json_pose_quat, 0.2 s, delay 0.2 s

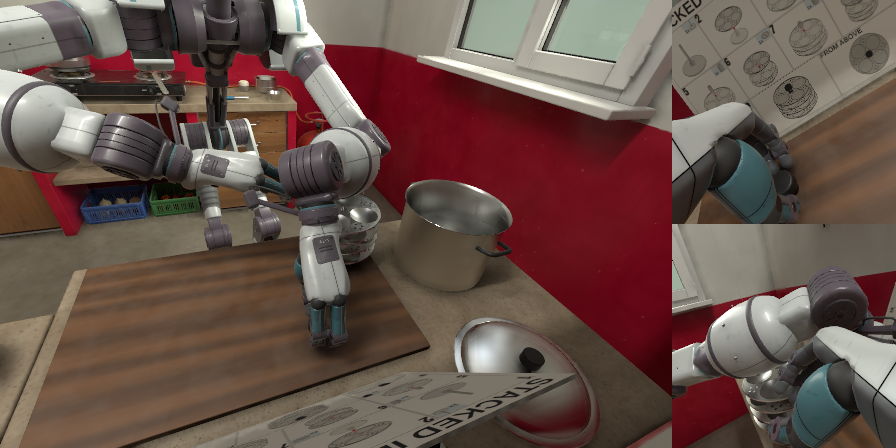R 630 -47 164, -29 69 -66, 82 54 20, 29, tips 21 33 153, 33 83 155, 9 83 154. L 883 -70 45, 0 -1 -100, -99 14 -1, 35, tips 22 -32 153, 34 -87 154, 9 -87 154. Base. Camera 1163 -236 480, -68 45 -58, 50 86 8
{"right": {"position": [0.630, -0.047, 0.164], "rotation": [0.308, -0.394, -0.822, -0.271], "gripper": 0.029, "thumb": [0.021, 0.033, 0.153], "index": [0.033, 0.083, 0.155], "middle": [0.009, 0.083, 0.154]}, "left": {"position": [0.883, -0.070, 0.045], "rotation": [0.001, 0.657, -0.754, 0.004], "gripper": 0.035, "thumb": [0.022, -0.032, 0.153], "index": [0.034, -0.087, 0.154], "middle": [0.009, -0.087, 0.154]}, "base": [0.000, 0.000, 0.000]}

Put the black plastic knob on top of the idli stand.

{"right": {"gripper": 0.030, "thumb": [0.021, 0.032, 0.154], "middle": [0.009, 0.084, 0.155]}, "left": {"position": [0.883, -0.070, 0.046], "gripper": 0.024, "thumb": [0.021, -0.036, 0.153], "index": [0.034, -0.079, 0.154], "middle": [0.009, -0.079, 0.155]}}
